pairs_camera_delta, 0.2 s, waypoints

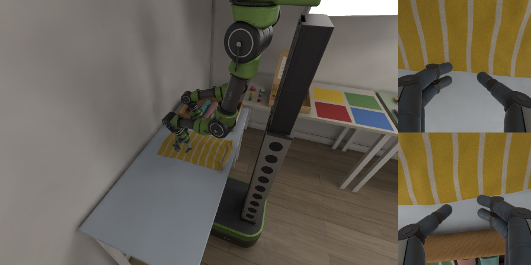R -21 -46 1400, -4 75 66, -93 -27 25, 38, tips 0 -28 145, 12 27 146, -12 27 146. L -104 112 1219, -4 74 68, 94 26 -24, 37, tips 0 28 145, 12 -27 147, -12 -26 147. Base. Camera 1760, 0 -75 -66

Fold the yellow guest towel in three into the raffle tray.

R: position x=-20 y=+5 z=+16 rotation rx=-0.5 ry=+1.0 rz=-2.1 grip=+1 thumb thumb_x=+0 thumb_y=+0 thumb_z=+1 index index_x=+0 index_y=+0 index_z=+0 middle middle_x=+0 middle_y=+0 middle_z=+0 | L: position x=-20 y=+6 z=+15 rotation rx=-1.4 ry=+1.9 rz=-1.3 grip=+1 thumb thumb_x=+0 thumb_y=+0 thumb_z=+0 index index_x=+0 index_y=+0 index_z=+0 middle middle_x=+0 middle_y=-1 middle_z=+0 | base forward=+0 left=-1 turn_left=+0.0
